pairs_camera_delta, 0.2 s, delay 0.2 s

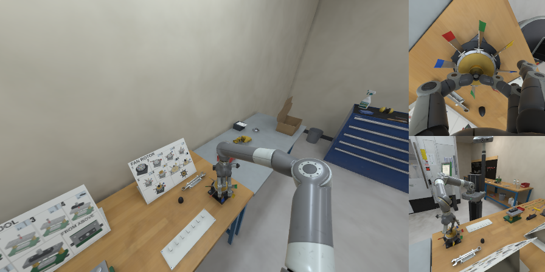R 115 305 919, 0 84 54, 8 54 -84, 11, tips 0 -20 158, 30 95 176, 0 15 161, -30 95 176. Base. Camera 869, 0 -84 -54

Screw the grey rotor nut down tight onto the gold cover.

position x=-2 y=+0 z=+1 rotation rx=+0.1 ry=+42.7 rz=+27.4 grip=-11 thumb thumb_x=+0 thumb_y=+6 thumb_z=-3 index index_x=+0 index_y=+0 index_z=+0 middle middle_x=+0 middle_y=-11 middle_z=-6 ring ring_x=+0 ring_y=+0 ring_z=+0
